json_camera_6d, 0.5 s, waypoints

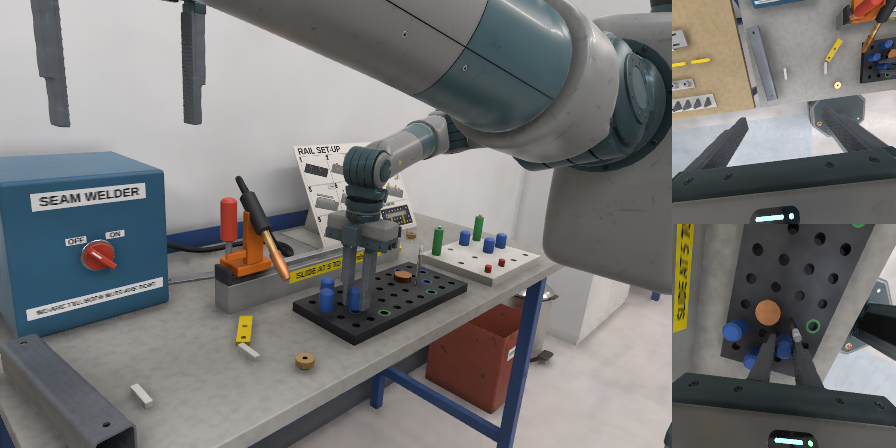R 39 147 925, -6 96 28, 81 21 -54, 28. L -215 -117 506, -6 96 28, 71 -16 69, 128. Base. Camera 444, 6 -96 -28
{"right": {"position": [0.039, 0.147, 0.925], "rotation": [0.577, -0.196, 0.793, 0.814, 0.213, -0.540], "gripper": 0.028}, "left": {"position": [-0.215, -0.117, 0.506], "rotation": [-0.706, -0.241, 0.665, 0.705, -0.160, 0.691], "gripper": 0.128}, "base": [0.000, 0.000, 0.000]}

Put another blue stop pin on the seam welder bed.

{"right": {"position": [0.038, 0.155, 0.928], "rotation": [0.578, -0.197, 0.792, 0.814, 0.214, -0.540], "gripper": 0.018}, "left": {"position": [-0.215, -0.117, 0.507], "rotation": [-0.707, -0.241, 0.665, 0.705, -0.159, 0.691], "gripper": 0.128}, "base": [0.000, 0.000, 0.000]}
